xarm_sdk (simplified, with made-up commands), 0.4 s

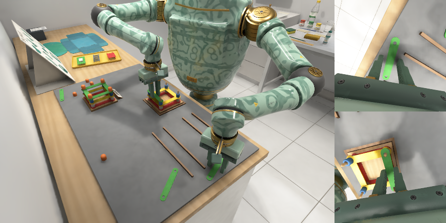R 412 -27 76, 0 1 -100, 95 -31 0, 17. L 552 332 23, 0 0 -100, 1 -100 1, 33. Base. Camera 941 446 550, -61 -48 -63, -60 80 -2
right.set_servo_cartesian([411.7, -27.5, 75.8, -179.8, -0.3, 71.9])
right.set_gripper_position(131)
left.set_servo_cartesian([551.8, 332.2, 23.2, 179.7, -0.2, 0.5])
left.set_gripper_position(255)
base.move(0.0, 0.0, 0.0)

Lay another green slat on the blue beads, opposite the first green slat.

right.set_servo_cartesian([411.3, -27.5, 75.3, -179.8, -0.2, 71.9])
right.set_gripper_position(232)
left.set_servo_cartesian([551.9, 332.3, 22.4, 179.8, -0.1, 0.6])
left.set_gripper_position(70)
